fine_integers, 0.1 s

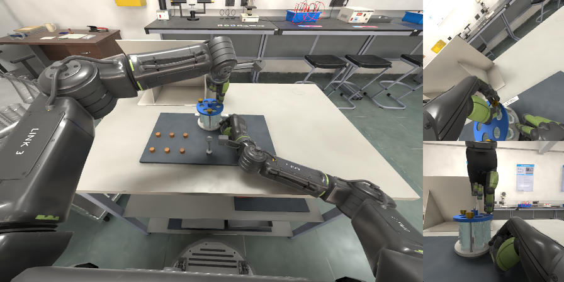R 547 -19 876, 62 54 -57, 78 -32 54, 0, tips 21 44 81, 17 51 125, 6 43 74, -10 41 66, -22 39 60. L 595 -9 963, 8 1 -100, -100 -5 -8, 8, tips 16 -35 124, 24 -57 125, 6 -59 125, -10 -40 59, -21 -40 53. Base. Head 2 48. Camera 94 4 1275, 67 3 -74, 4 -100 0
54731,-1879,87560,-20941,-18327,-14547,0,2128,4426,8055,1669,5084,12532,609,4331,7399,-991,4058,6577,-2228,3859,5999,59496,-950,96338,-22350,21166,-789,827,1604,-3459,12387,2362,-5661,12507,595,-5911,12494,-960,-4000,5889,-2124,-3986,5337,0,0,0,410,8383

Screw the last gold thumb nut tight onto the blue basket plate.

54806,-1834,86984,-20971,-18309,-14389,27,2122,4461,8050,1574,5251,12523,608,4331,7390,-1000,3980,6629,-2222,3866,6064,59722,-956,96226,-17124,25788,-1111,0,1608,-4884,11894,2196,-4867,12217,616,-5239,12190,-967,-4052,5780,-2121,-4080,5167,9,-1,0,404,8381
